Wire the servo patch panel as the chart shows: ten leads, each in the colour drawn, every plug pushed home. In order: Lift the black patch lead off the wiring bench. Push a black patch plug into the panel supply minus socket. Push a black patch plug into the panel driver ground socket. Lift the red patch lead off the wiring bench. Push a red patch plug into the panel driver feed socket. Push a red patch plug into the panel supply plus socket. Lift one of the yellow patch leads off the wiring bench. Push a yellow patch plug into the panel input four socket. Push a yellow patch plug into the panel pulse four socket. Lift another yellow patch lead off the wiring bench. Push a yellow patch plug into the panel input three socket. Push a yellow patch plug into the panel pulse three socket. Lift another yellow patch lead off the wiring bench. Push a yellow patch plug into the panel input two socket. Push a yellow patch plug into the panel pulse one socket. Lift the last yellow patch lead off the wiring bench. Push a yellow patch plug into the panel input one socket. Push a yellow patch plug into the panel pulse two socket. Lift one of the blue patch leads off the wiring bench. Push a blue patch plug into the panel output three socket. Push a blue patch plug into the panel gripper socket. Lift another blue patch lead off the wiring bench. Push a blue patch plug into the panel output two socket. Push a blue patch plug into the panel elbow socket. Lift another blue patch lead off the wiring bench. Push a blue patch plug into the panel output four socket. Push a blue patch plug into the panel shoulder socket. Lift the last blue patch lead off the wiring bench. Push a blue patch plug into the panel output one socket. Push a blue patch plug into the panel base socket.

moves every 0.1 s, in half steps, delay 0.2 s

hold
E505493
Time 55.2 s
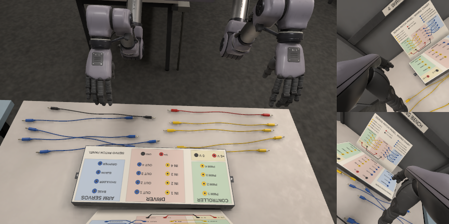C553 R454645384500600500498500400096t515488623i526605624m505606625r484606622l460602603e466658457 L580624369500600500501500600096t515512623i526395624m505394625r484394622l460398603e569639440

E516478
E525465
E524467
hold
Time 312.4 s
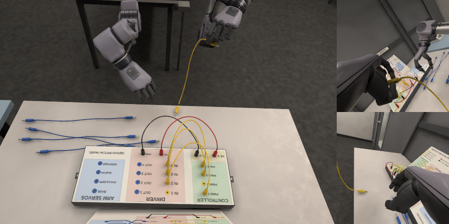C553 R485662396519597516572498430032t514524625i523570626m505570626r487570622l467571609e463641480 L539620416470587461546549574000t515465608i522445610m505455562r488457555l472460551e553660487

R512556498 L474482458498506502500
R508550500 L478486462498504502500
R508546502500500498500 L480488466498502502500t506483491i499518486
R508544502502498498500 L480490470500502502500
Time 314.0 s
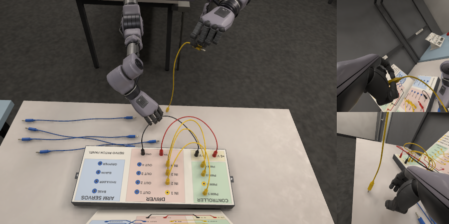C553 R491695397522596520573497432032t514524625i523570626m505570626r487570622l467571609e465647482 L524608393465585461551552568000t516465608i522445610m505455562r488457555l472460551e549641479

hold
hold
hold
hold
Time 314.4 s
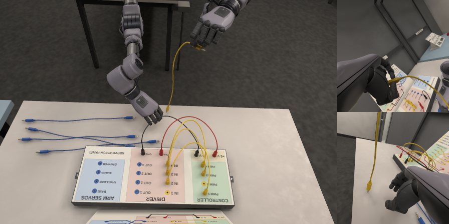C553 R491695397521596520573498432032t514524625i523570626m505570626r487570622l467571609e465647482 L524608393465585461551552568000t516465608i522445610m505455562r488457555l472460551e549641479

hold
hold
hold
hold
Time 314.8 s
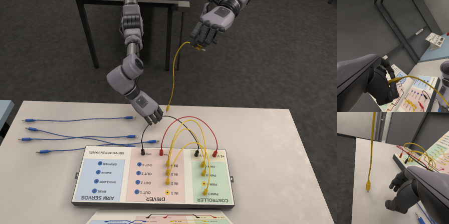C553 R491695397521596520573498432032t514524625i523570626m505570626r487570622l467571609e465647482 L524608393465585461551552568000t516465608i522445610m505455562r488457555l472460551e549641479

hold
hold
hold
hold
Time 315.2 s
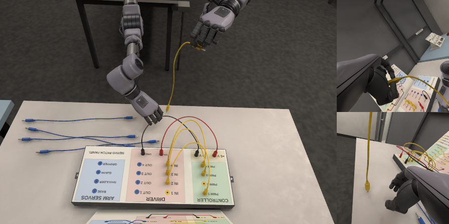C553 R491695397521596520573498432032t514524625i523570626m505570626r487570622l467571609e465647482 L524608393465585461551552568000t516465608i522445610m505455562r488457555l472460551e549641479

hold
hold
R502502504502496500500
R506506506502492498500 L500502500
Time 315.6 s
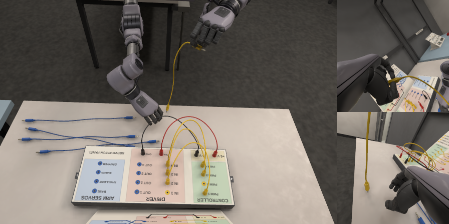C553 R491695397521596520573498432032t514524625i523570626m505570626r487570622l467571609e465647482 L524608393465585461551552568000t516465608i522445610m505455562r488457555l472460551e549641479

R514510512500488498500
R522514518500482500500 L500502500
R532516522502480500500 Lt503483492
R536508522502482498500 L500502500
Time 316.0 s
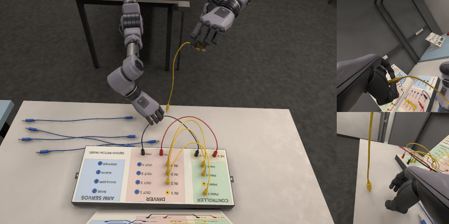C553 R493696398521595522577497436032t514524625i523570626m505570626r487570622l467571609e465646482 L524608393465585461551552568000t516465608i522445610m505455562r488457555l472460551e549641479

R536502522502484498500
R536502524502488498500
R528502526
R520506530
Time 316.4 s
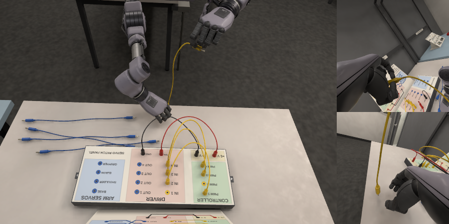C553 R499698403519595525584497447032t514524625i523570626m505570626r487570622l467571609e468642481 L524608393465585461551553568000t516465608i522445610m505455562r488457555l472460551e549641479

R512506526
R504504516
R500500504500502500500
hold
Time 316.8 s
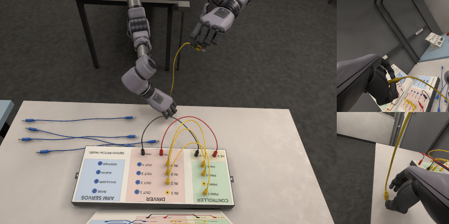C553 R505699409518595526586497450032t514524625i523570626m505570626r487570622l467571609e472654486 L524609393465585461551552568000t516465608i522445610m505455562r488457555l472460551e549641479

hold
hold
hold
hold
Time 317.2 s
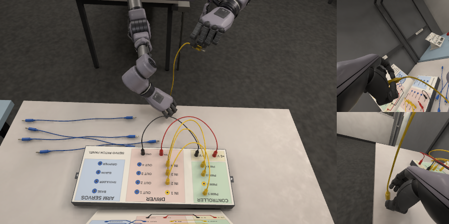C553 R505699410519595526586497449032t514524625i523570626m505570626r487570622l467571609e473656487 L524609393465585461551552568000t516465608i522445610m505455562r488457555l472460551e549641479

hold
hold
L500500498
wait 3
R500500508t501502500i500498500m500498500r500498500l500498500 Lt503485493i499517486
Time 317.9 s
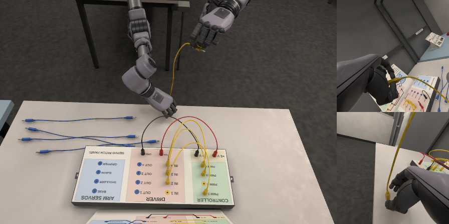C553 R505699410519595526586497449032t514524625i523570626m505570626r487570622l467571609e472656487 L524609393465585461551552568000t516465608i522445610m505455562r488457555l472460551e549641479

R498502516t501503500i500497500m500497500 Lt503486494i499517487
Rt500506500i499494500m500494500r500495500l501495500 Li499516487
Rt500506500i499494500m500494500r500495500l501495500
Rt500505500i499494500m500494500r500495500l501495500 Lt503487494i499516488
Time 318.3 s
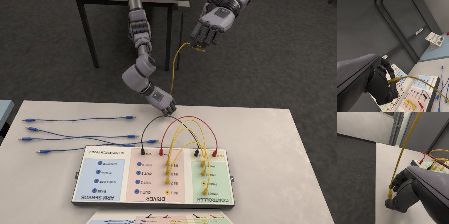C553 R505700412519595526586497449027t515526625i522568626m505568626r487568622l467569609e473659489 L524609393465585461551552568000t516465608i522445610m505455562r488457555l472460551e549641479

Rt500505500i499493500m500494500r500495500l501495500
R500500502t500505500i499493500m500494500r500495500l501495500 Li499515488
Rt500505500i499493500m500494500r500495500l501495500
Ri499494499m500494499r500495500l501495500
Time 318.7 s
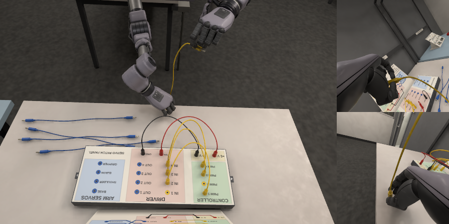C553 R505699412519595526586497449012t515532625i522559626m505560626r488562622l469562609e473659489 L524609393465585461551552568000t516466608i522445610m505455562r488457555l472460551e549641479

Rt500500499i500498499m500494499r500495500l501495500 Lt502487495
Rt501508498i500494498m500498499r501494500l501494500
Rt502519494i499490497m500497498r501492500l501493500
Rt503527490i499486495m500496497
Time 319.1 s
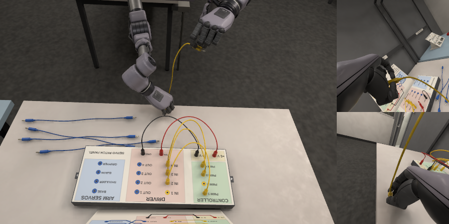C553 R505699412519595526586497449008t515532625i521556626m505554626r488556622l470556609e473659489 L524609393465585461551552568000t516466608i522445610m505455562r488457555l472460551e549641479

Rt502520492i499487495
Rt503518493m500494497
Rt503517494i499485494
hold
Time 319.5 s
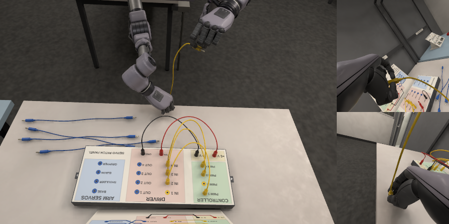C553 R505699412519595526586497449005t514536624i521557627m505556626r489549622l471550609e473659489 L524609393465585461551552568000t515466608i522445609m505455562r488457555l472460551e549641479

hold
R492492496498500498500 L504508500504500502500
R482478490494502496500 L510518502508500506500
R464458482486506494500 L520534502514498510500
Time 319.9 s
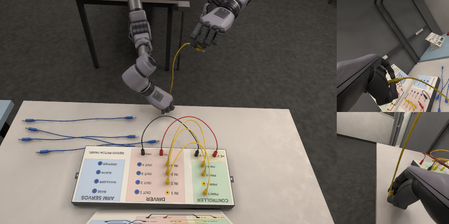C553 R505699412519595526586497449005t514536624i521556626m505556625r489549622l471550609e473659489 L524609393465585461551552568000t515466608i522445609m505455562r488457555l472460551e549641479

R450440478480508492500 L526548504520498512500
R444426481476506490500t504520493 L530558506526496514500
R442416485474504490500t504522492i499485494m500494497 L532564508530496516500
R444410493472502492500t505524490i499483493m500493496 L532566510530496518500
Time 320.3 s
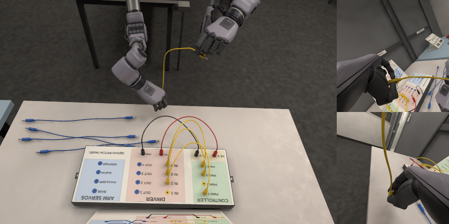C553 R498691408523596516584488447005t514536624i521556626m505555625r489549622l471550609e468662490 L528616394460586469547548574000t515466608i522445609m505455562r488457555l472460551e553645480

R448406499472500492500t505525490 L530568512530494518500
R458412508472498492500 L526566516532494518500
R464416512474498494500i499482493m500493497 L520562516532494518500
R474424516476496494500 L516560518532496518500
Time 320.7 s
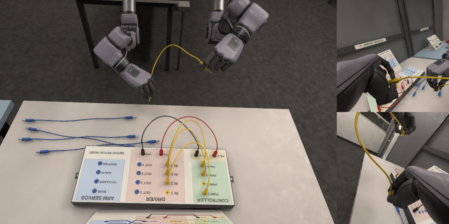C553 R485669406530595492581470450005t514536624i521556626m505555625r489549622l471550609e459665491 L535632397448585490538533586000t515466608i522445609m505455562r488457555l472460551e561653482

R484436518480494494500 L510556518530496520500
R492452516486492494500 L500556520530496520500
R500466512490492496500 L492552520530496520500
R512466502490492496500t504521492i499483493m500494497 L482550516530498522500
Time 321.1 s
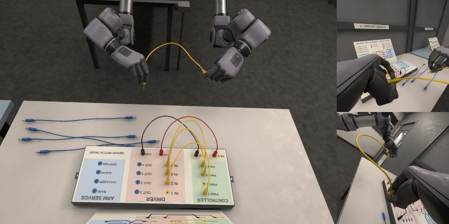C553 R480653409534591476582459459004t515537624i521557627m505555625r489549622l471550609e452666492 L537645402436577507531516594000t515466608i522445609m505455562r488457555l472460551e568660485

R520458492488490494500t504517494i499485494m500495498 L476552514530498522500
R524448482484488496500 L472556508530496520500
R528438478480488498500 L468562504532496520500
R534428474476488498500m500496498 L466564502532496520500
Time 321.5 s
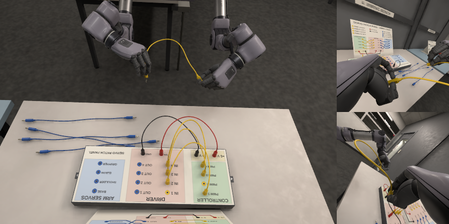C553 R483644408539588471583453469005t515536624i521557627m505555625r489549622l471550609e451664490 L533656406425563522528499596000t515466608i522445609m505455562r488457555l472460551e569666489

R538424472474488496500t503519493i499485494 L466566502530496520500
R544420470474486496500t503521492i499484493 L462568502530496518500
R550420472474486498500t503523491i499483493m500495498 L456568502530496518500
R556420473476486498500t504525489i498481492m500494497 L452566504530494516500
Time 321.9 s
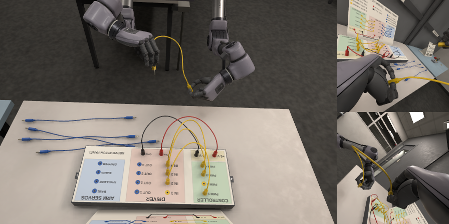C553 R491628402544581460584448486005t515536624i521557626m505555625r489549622l471550609e455654484 L524670407416544533527479594000t515466608i522445609m505455562r488457555l472460551e567669492

R562422475476486500500 L452568506530494514500
R566428479478486500500 L448564509528494514500
R564442485482488500500t504524490 L452554508522496512500
R550462492488492500500 L462538506516498508500
